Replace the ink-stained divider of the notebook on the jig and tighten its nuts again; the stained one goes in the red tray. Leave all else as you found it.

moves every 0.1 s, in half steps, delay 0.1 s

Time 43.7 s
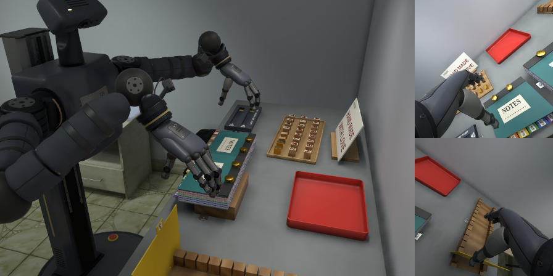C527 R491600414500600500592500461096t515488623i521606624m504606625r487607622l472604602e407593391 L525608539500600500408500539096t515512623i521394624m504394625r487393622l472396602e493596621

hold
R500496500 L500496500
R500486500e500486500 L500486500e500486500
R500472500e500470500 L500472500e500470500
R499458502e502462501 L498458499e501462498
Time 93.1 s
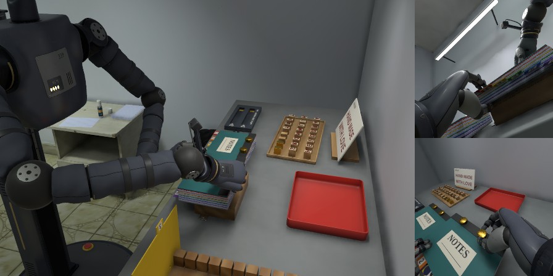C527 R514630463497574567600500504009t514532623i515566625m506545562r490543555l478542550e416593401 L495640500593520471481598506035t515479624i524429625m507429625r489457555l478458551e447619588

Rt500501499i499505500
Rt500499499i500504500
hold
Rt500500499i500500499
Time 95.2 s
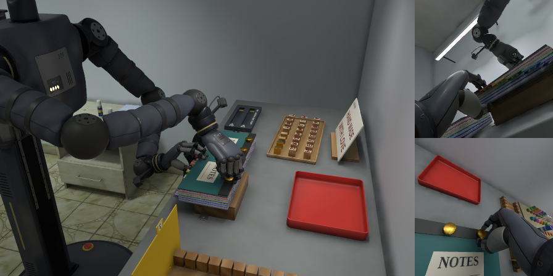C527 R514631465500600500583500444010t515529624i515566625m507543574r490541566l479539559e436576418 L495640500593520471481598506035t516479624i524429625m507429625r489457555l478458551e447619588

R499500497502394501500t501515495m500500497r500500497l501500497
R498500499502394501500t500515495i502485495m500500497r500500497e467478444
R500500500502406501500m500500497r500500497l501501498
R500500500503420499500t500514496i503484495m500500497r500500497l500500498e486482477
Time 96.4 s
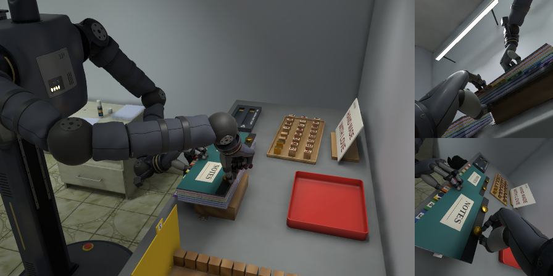C527 R516630463502600499529500596000t515542621i515561625m507544563r490542557l478541551e437576419 L495640500594520471481598506035t515479624i524430625m507430624r489457555l478458551e447619588

Rt500486503i500505500m499499508r500499508l500499504 Lt506451477i497523493m499520493
R479502508501496504500t500483503i499509501m499499510l500498507 Lt507450476
R479502508501518504500i500509501 Lt507450475m499521492
R479502512501550504500i500508502r500500502e469502444
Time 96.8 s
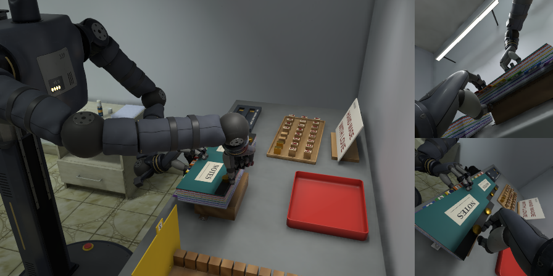C527 R516630463502600499522500597008t515529624i515563624m506543571r490541564l478539557e436576418 L495640500594519471481598506034t515479624i522430625m507430624r489457555l478458551e447619588

R481502513503572505500i500508502r500500502e462490434
R484502510503578505500i500507502l501500501e471482447
R489502509503576503500t509499501i500504500e478480462
R489502509504576501500t515498502i500500499e481496473
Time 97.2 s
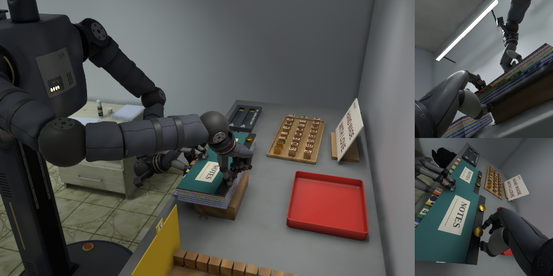C527 R515630463500600499567501574015t505527623i515572626m506543574r490541566l479539559e430572407 L495640500594520471481598506034t515479624i522430625m507430624r489457555l478458551e447619588

R495500503502578501500t508499501i500497499e485526489 Lt506451476
R500502500500578500500t502500500e489552507 Lm498520492
R504500499500582500500t499507499i501492499m500500499r500500499l500501499e498562527
R502500501500596500500t499514497i502486497m500500497r500500497l500500497 Lt506452477
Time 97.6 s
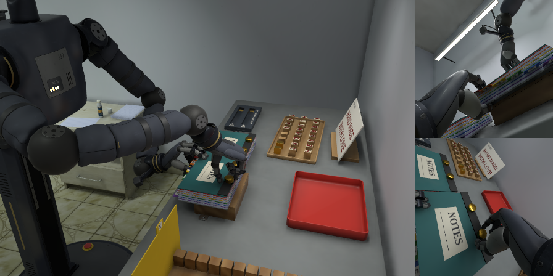C527 R513631464499600500597501526016t518525624i515570625m506543574r490541566l479539560e428581407 L495640500593520470481598506034t515479624i522429625m506429624r489457555l478458551e447619588

R500500500500608500500t498500500i500499500m500500501r500499500l500501500
R502498501498612499500t499495501i499503501l500500501e541504569 Lt507451476m500521492
R500498500498602499500t499500500i499499500
R500498500498562499500t500509498i500491498m500501499r500501499l500500499
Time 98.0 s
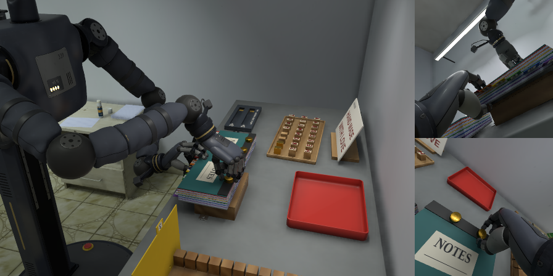C527 R514631464500600501587500451014t515527624i516568626m506543574r491540566l479539559e435584420 L495640500593520470481598506034t514479624i522429625m505429624r489457555l478458551e447619588

R500502500499524502500t501516496i502484496m500500497r500500497l500500497
R501500498499504502500t501516495i502484495m500500497l501500497
R499500497499486502500t502516495m500500497r500500497
R500500500499446502500m500500497r500500497l501501498e481490454
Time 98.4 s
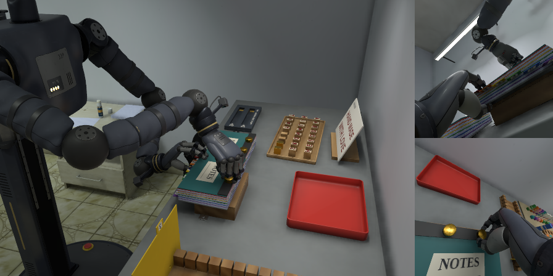C527 R514630464500600501576500435009t515530624i516564625m506543572r491540563l479539557e436585423 L495640500593520470481598506034t515479624i522429625m506429624r489457555l478458551e447619588

R500500500500408500500m500500497l500500498
R499500497500392500500m500500497r499500497l500500498
R498500499500390500500m500500497r499500497l500500498e468478440
R500500500500402500500e480468456 Lm500520492
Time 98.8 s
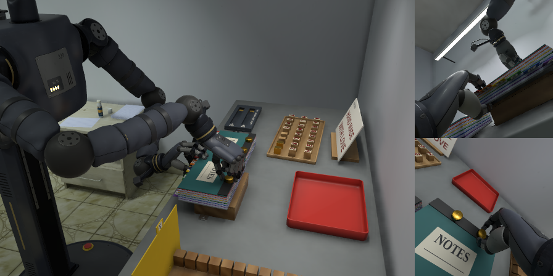C527 R514631464499600500600501497008t516531623i515565625m506543568r490540560l479540554e429581409 L495640500593520470481598506034t514479624i522429625m506429624r489457555l478458551e447619588

R500500500503414499500t500515496i503484495m500500497r500501498l500501498 Lt506452477
R500500500502418501500
R500500500502420501500
R499500504502420501500t497514496m500501498r500501499l500501499
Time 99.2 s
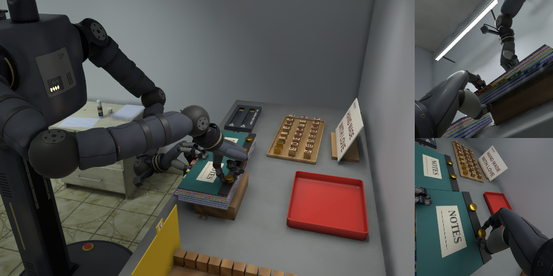C527 R514630463500600499582501557008t518531624i515566625m506543564r490541558l479541552e428578407 L495640500593520471481598506034t514479624i522429625m506429624r489457555l478458551e447619588

R496500507502416501500
R493502510501412503500t500514496r500501499l500501499 Lt506451476
R490502512501414503500i503483495m500501500r500501499
R486502512501442504500t502508497m500501500 Li499523493
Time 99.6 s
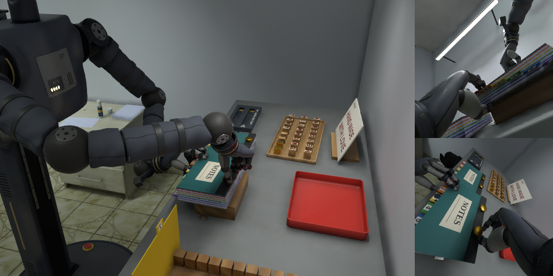C527 R516630463501600499536500593000t514541621i515562625m506544563r490541557l478542551e436579418 L495640500593520471481598506034t514479624i522430625m506430624r489457555l478458551e447619588

Rt502505498r499501499
Rt501504499i502488496r499501499 Lt506450476m499520493
R478502504501496504500t499487505i499505502m500499512r500498510l501497509 Lm499520493
R480502504t500487504i499505502
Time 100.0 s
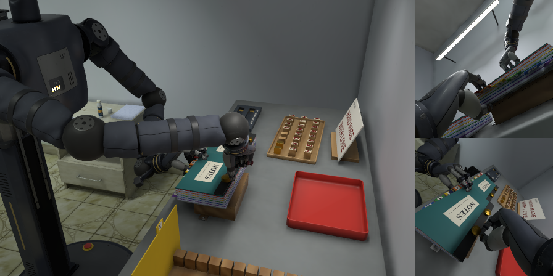C527 R516630464502600500520500598000t515545620i516558624m506545563r490542556l478542551e437578421 L495640500594519470482598505034t514479624i523430625m506430624r489457555l478458551e447620588

Rt500487504i499506502m500499510 Lt507451476i498522493
Rt500495501m500500502r500500502l500500502 Lm500519493
Ri500504501m500500501r500500501
R496498501500500500500i500504501 L496498499500500500500t506451477
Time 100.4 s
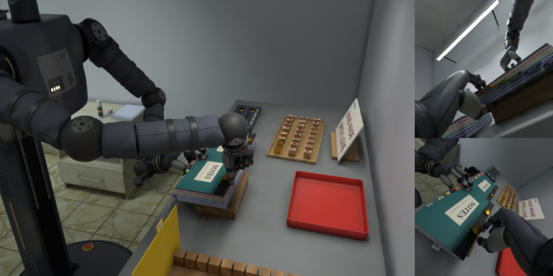C527 R516630463502600500520500598005t515532624i515561625m507544574r490540566l479539560e437578421 L495640500594519471482598505034t515479624i523430625m506430624r489457555l478458551e447619588

L496498499m499519494
Ri500504501
Ri500502500
hold
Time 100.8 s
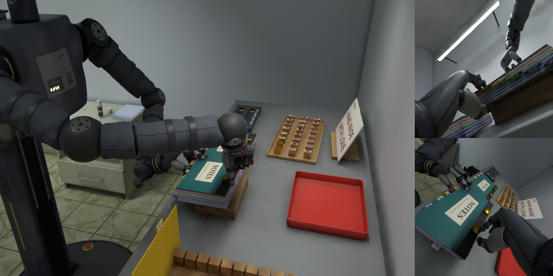C527 R516630462503600500521499598006t515532624i515564626m507544575r490540566l479539560e437578421 L494640500594518470483598505034t515479624i524430625m506430624r489457555l478458551e447620588

Ri500501500
Ri500501500 Lt506452477
Lt506452478i497521494m500518494
Ri501500500
Lt505453479i498521494
hold
Ri500499500 Li498521494
